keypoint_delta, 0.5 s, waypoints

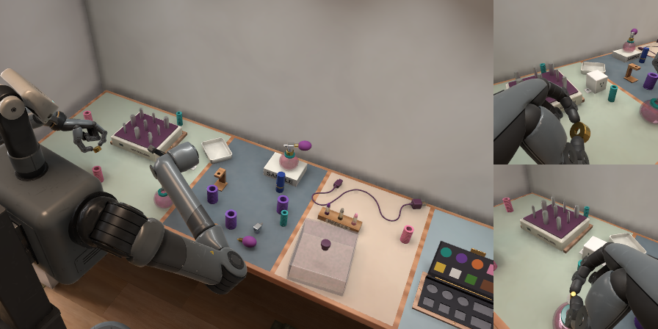R -244 1094 1112, -50 86 -1, 19 13 97, 0, tips 17 34 108, 24 52 109, 6 45 63, -13 42 57. L -478 1090 1230, 44 81 -39, -66 0 -75, 10, tips 17 -27 108, 25 -62 109, 6 -45 64, -14 -43 56. Base. Camera 1230, 2 68 73, 100 -3 0

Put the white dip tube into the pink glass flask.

R500532501500499501500499501t502506498i500494496m500500500r500500500 L500500500506500508494500493t502489495i499512494m500500500r500500500 B500500500
